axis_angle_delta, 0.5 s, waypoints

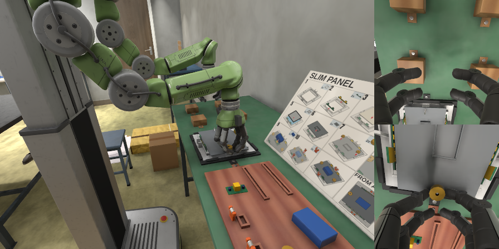R 471 -101 35, 2 -9 -100, 96 29 -1, 22, tips 19 -18 147, 18 21 147, -18 13 144, -18 -11 144. L 461 266 99, 0 0 -100, 99 13 0, 45, tips 19 30 130, 18 -30 130, -18 -30 130, -18 30 130. Base. Camera 303 -667 411, 3 91 -42, 99 -7 -8

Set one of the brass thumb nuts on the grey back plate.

right position: -0.8 0.0 0.0; rotation: -0.01 0.00 -1.00 26.0; gripper: 0.8; thumb: 0.0 0.2 -0.1; index: 0.0 -0.6 -0.1; middle: 0.0 -0.1 0.0; ring: 0.0 0.0 0.0
left position: 0.0 0.0 0.0; gripper: 4.5; thumb: 0.0 0.1 0.0; index: 0.0 0.1 0.0; middle: 0.0 0.0 0.0; ring: 0.0 0.0 0.0
base: 0.0 0.0 0.0
